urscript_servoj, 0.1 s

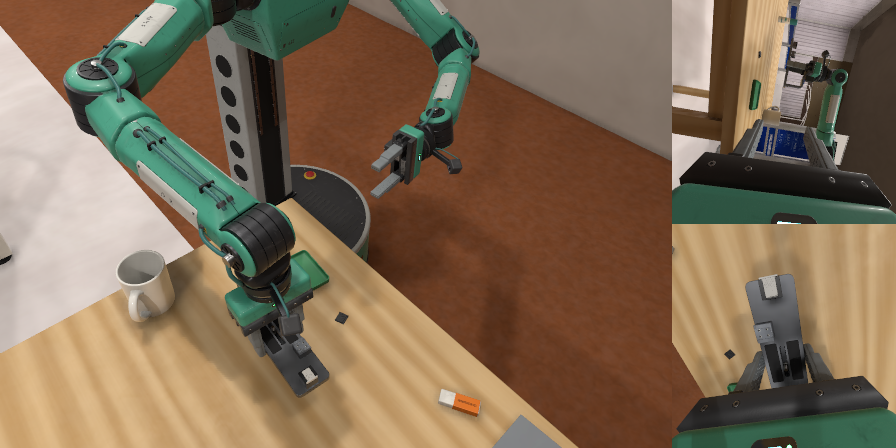R joints 88 67 -94 63 93 -81 12, 629 -652 895, 5 1 -100, -27 -96 -3, 56. L joints 53 7 -75 82 -50 23 12, 538 -272 905, -2 -100 -4, -1 -4 100, 60. Torso joints 590. Camera 969 -937 1573, -44 55 -71, 78 63 0
servoj([1.5330, 1.1646, -1.6320, 1.1049, 1.6160, -1.4219, 0.2068]) # right
rq_move(126) # right
servoj([0.9164, 0.1193, -1.3075, 1.4268, -0.8788, 0.3981, 0.2018]) # left
rq_move(116) # left
set_torso([0.590])

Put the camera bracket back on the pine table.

servoj([1.5152, 1.0956, -1.6107, 0.8891, 1.6153, -1.4277, 0.0615]) # right
rq_move(149) # right
servoj([0.9156, 0.1207, -1.3060, 1.4285, -0.8782, 0.3994, 0.2007]) # left
